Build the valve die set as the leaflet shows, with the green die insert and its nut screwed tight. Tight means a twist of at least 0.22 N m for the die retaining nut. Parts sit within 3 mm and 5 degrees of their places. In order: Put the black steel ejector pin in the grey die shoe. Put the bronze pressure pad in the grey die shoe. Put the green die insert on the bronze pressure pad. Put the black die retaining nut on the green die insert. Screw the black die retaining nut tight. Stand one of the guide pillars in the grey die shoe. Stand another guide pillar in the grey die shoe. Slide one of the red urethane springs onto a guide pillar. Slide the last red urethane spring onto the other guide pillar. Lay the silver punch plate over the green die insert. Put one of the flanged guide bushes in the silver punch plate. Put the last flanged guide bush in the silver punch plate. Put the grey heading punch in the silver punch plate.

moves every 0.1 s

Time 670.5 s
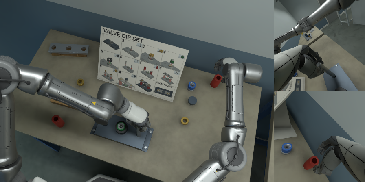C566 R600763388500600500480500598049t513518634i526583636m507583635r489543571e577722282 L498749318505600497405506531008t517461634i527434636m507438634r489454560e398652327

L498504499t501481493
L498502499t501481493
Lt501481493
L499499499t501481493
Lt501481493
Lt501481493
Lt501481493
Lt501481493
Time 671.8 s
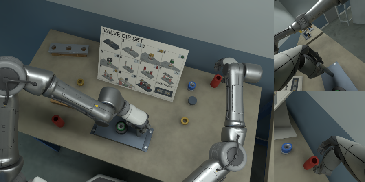C566 R600763388500600500480500598049t513518634i526583636m507583636r489543571e577722282 L498755318505600497405506531008t517461634i527434636m507438634r489454560e402653327

L498500498t500501500i501500500m500499500
Li501500500
Lt500501500i500499500m500499500
Lm500498500
Lt500502500i500498500m500497500
Lt499506499i500495499m500493500r500501503
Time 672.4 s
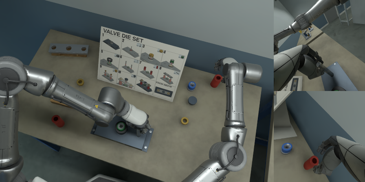C566 R600763388500600500480500598049t513518634i526583636m507583636r489543571e577722282 L498755318505600497405506531014t516464634i527431636m507436634r489454560e403653327

Lt499506500i499496500m500494501r500502506
Li499499500r500503507
L499498499m500498501r500502507
L499487499t500503500i499499499m500497500r500501505
L497474500i499498500m500497500e484499502
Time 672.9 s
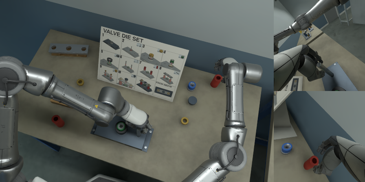C566 R600763388500600500480500598049t513518634i526583636m507583636r489543571e577722282 L499753318505600497405506531025t515470634i526429636m507429635r489457569e401653327

L484472506r500500502e471501505
L470476512e458508510
L460484518500500501500e450514512
L454492521e449518511
L452496523500500501500
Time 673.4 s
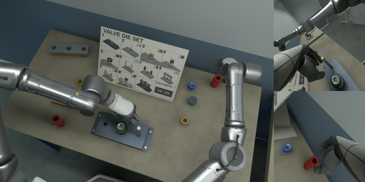C566 R599763388500600500480500598049t513518634i526583636m507583636r489543571e577722282 L485743324505600497405506531029t515472634i525426636m507427635r489457571e379655329

L452497522501501501500
L452498522501501502500e453520502
L452498522e456519498
L452499522e458519495
L452499522e461519493
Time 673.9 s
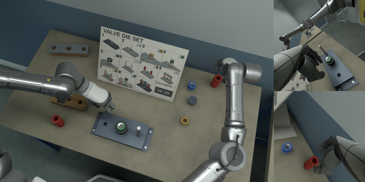C566 R600763388500600500480500598049t513518634i526583636m507583636r489543571e577722282 L457742337504600498405505531029t515472634i525427636m507427635r489457571e352664328

L451498522500501502500e464517491
L452498522e467515490
L452499522501500502500e471514489
L452498523e475513489
L452498523500501502500e477512489
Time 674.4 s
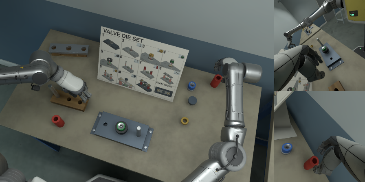C566 R599763388500600500480500598049t513518634i526583636m507583636r489543571e577722282 L432741350503600499405503532029t515472634i525427636m507427635r489457571e332672320

L453498522500501502500e480512490
L454499522e483510490
L454500521e486508491
L456501521501500502500
L459503519
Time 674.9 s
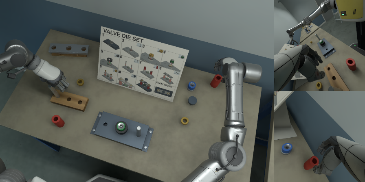C566 R599763388500600500480500598049t513518634i526583636m507583636r489543571e577722282 L407740362502600500405502533029t515472634i525427636m507427635r489457571e322677313

L466507516
L475511512
L486508506
L495503501500501501500
hold
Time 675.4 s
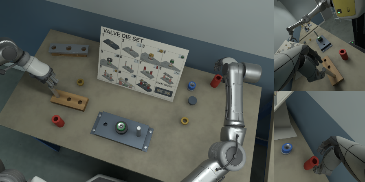C566 R599763388500600500480500598049t513518634i526583636m507583636r489543571e577722282 L396744367501600500406501533029t515472634i525427636m507427635r489457571e319681312

hold
hold
hold
L500499500
L501499500
hold
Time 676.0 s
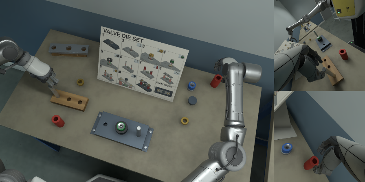C566 R599763388500600500480500598049t513518634i526583636m507583635r489543571e577722282 L396744367500600500406500533029t515472634i525427636m507427635r489457571e319681312

hold
hold
L499506498
L499513498501500500500
L499519499e503503505
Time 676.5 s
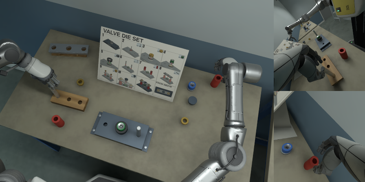C566 R599763388500600500480500598049t513518634i526583636m507583636r489543571e577722282 L396748367500600500406500533029t515472634i525427636m507427635r489457571e319682312

L499521499e504503506
L500517498
L499512498
L500505499
L500501499
